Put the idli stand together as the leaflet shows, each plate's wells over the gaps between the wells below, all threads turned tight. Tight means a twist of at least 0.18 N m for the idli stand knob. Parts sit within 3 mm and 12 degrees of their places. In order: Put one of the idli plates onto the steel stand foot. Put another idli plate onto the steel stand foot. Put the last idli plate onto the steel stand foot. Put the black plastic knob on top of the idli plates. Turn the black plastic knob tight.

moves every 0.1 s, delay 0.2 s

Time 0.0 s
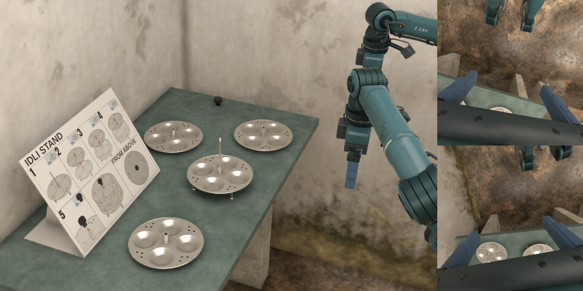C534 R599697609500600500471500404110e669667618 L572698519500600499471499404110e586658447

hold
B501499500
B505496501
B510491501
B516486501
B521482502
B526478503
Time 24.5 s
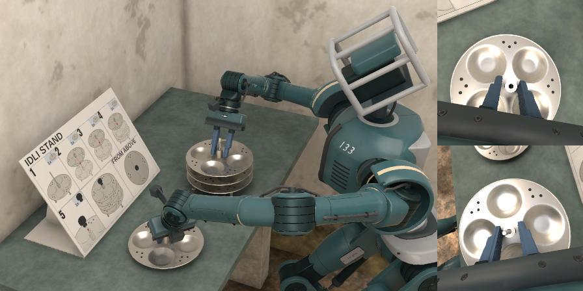C534 R498752614481587454407499537032e543738697 L463772546478587545590500545024e535699485

R502481506 L499484500500495500500
R503468512500500499520 L501470503500492500500
R505457520 L504459508500489500500
R505463533502500499500 L508455516500487500500e512469506
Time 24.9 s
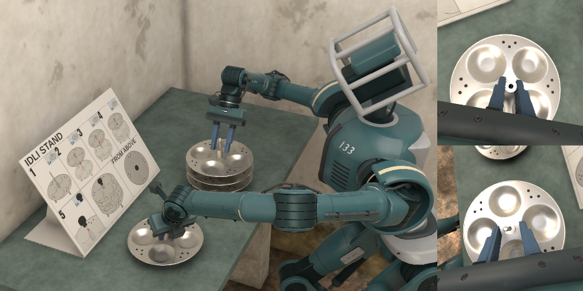C534 R498746616481587454407499537033e543737697 L463768546475587544587500549017e536696485

R503485549505500498500 L512458525501486500500
R499504559507500497500 L516464532501487500500
R498512563508500497500 L519469537500488499500
R499514563508500497500 L521472539500489499500
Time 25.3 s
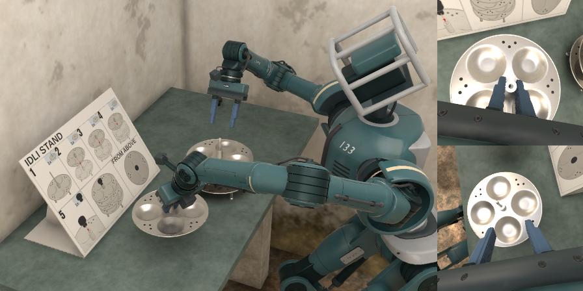C534 R499735632483589458407500537052e547730701 L467750554467586538576500565017e541683488

R499515562508500497500 L521474539500489500500
R498515563508500497500 L521475539500489500500
R498514562508500497500 L521475539500489500500
R498514562509500497500 L518478534501491500500
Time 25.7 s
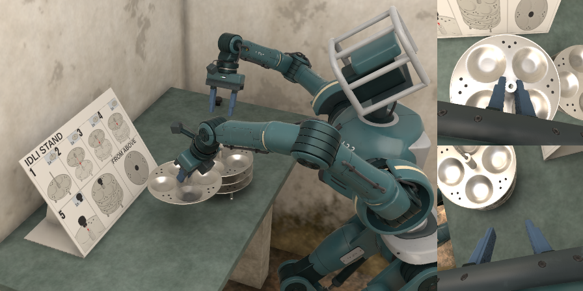C534 R499742660487594468407500537052e562726709 L475738571461587532564500577017e546668502

R499515562509500497500 L514483525501493500500
R498515562508500497500 L508490515500496499500
R498514562508500497500 Le505495509
R498514563509500497500 L501499501500500500500
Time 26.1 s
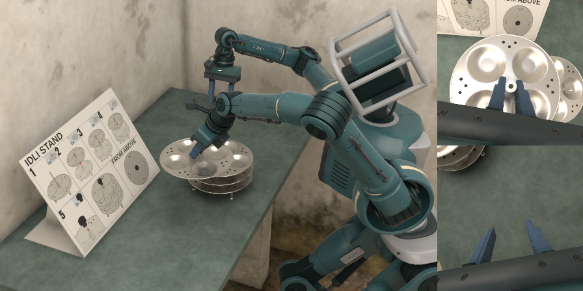C534 R498748686492598479407500536052e571722711 L482730583458586527553500585017e553659515

R498514563509500497500
R498515562508500497500 L500500500
R497515560508500497500
R497512552507500498500
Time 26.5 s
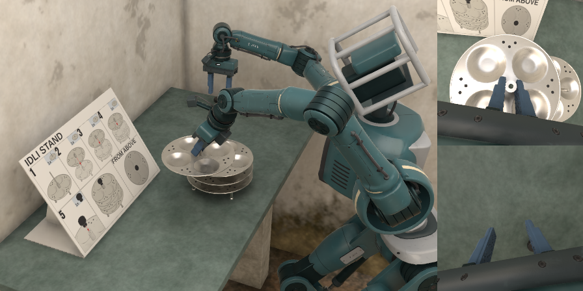C534 R497754714497600491407500536052e571722711 L483729584458587527553500585017e554658518

R498509539506501498500
R498506525505501499500
hold
hold
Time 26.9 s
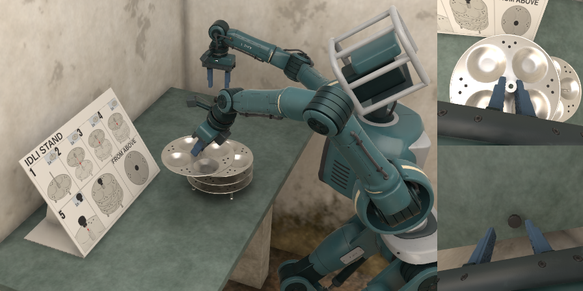C534 R497758734500600499407501537052e565725709 L483729584458587527553500585017e554658518

hold
R500500500
L503499507
L509499518
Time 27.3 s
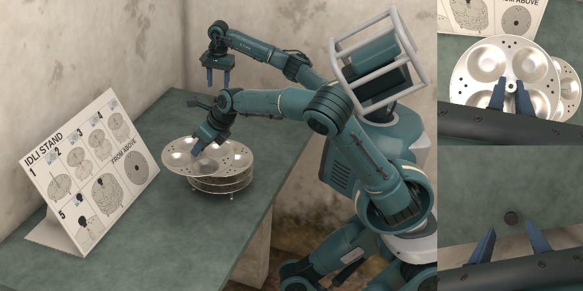C534 R496759735500600501407500537052e563726709 L483729584458587527553500585017e554658518

L516500533
L522500546
L524500551500499500500e505501536
L524501550e498506530
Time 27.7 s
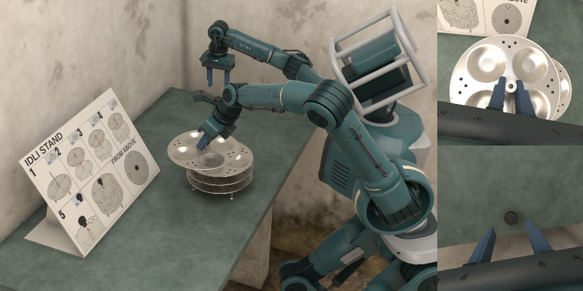C534 R496759735500600501407500537052e564726709 L487729594458587526553500585017e555657523

L520505540e495508522
L512511524e496507516
L505515511e497505509
L502515503e496504504
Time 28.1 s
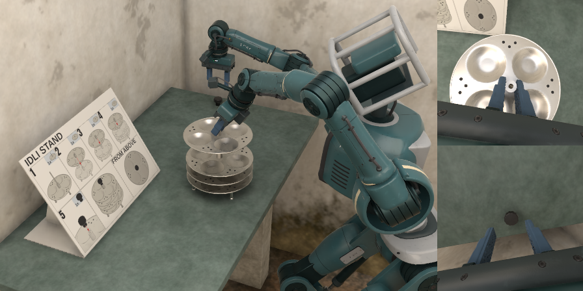C534 R496759735500600501407500537052e564726709 L496731613457587526552500585017e555659537

L501511500e496503500
hold
hold
L500499500
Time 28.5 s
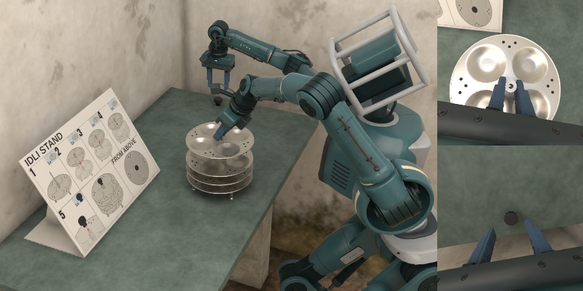C534 R496759735500600501407500537052e564726709 L497736615457587526552500585017e554661540

hold
R500505501 L500505500
R500514502 L500515500e493506500
R500523503499500500500 L500520500e490508500
R500528503 L500518500e491508501
